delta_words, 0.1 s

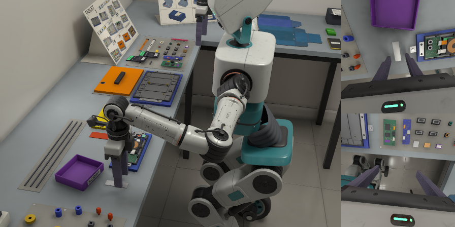R 162 762 1887, 0 100 0, 26 0 96, 128. L -142 874 990, 1 100 0, 20 0 98, 50. Base. Camera 1726, 1 54 84, 100 -2 0

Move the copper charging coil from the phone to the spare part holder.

R right 0 L right 2 up 21 away 26 tipaway 0 open 3 B500500500
